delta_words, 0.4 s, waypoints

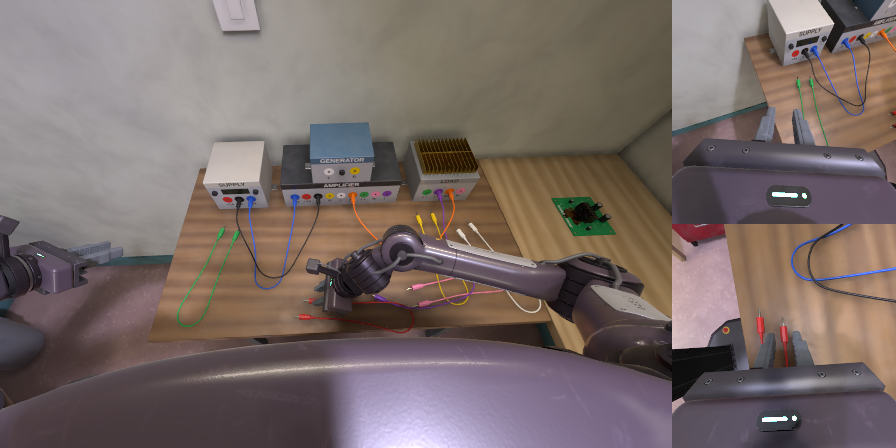R -41 640 189, -50 87 3, 7 0 100, 24. L -470 490 240, 27 70 66, 93 -1 -37, 24. Base. Camera 1477, 0 85 53, 100 0 0

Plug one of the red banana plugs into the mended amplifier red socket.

R left 7 down 40 ccw 1 L right 1 B500500500
